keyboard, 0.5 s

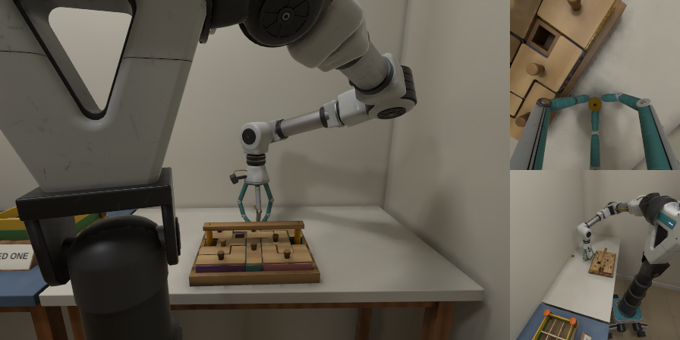R 2 367 750, 0 100 0, -10 0 99, 29, tips 0 -21 200, 19 11 199, -17 10 200. Base. Camera 382, 0 24 97, 100 1 0

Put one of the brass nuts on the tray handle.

> f1 x21 thumb 0 8 -2 index -8 -5 -2 middle 10 -6 -3
